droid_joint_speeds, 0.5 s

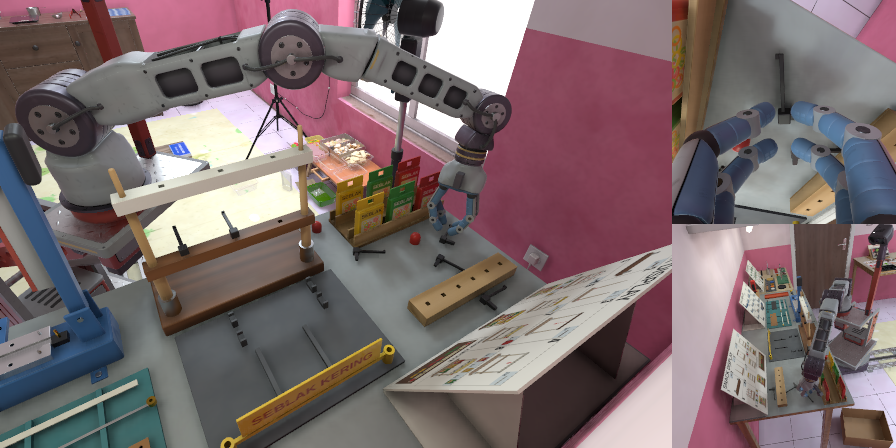R joints -21 70 43 -11 75 38, 986 226 46, -5 -22 -97, 97 -23 0, 13, tips 19 -15 147, 18 14 147, -18 14 147, -18 -14 147. Torso joints 415. Base. Camera 946 -460 572, -24 73 -64, 95 32 1

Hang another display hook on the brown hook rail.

[0.01, 0.02, 0.04, 0.00, -0.06, 0.00, 0.90, 0.000, 0.000, 0.000, 0.000, 0.000, 0.000, 0.000, 0.000, 0.000, 0.000, 0.000, 0.000, 0.000, 0.000, 0.000, 0.000]
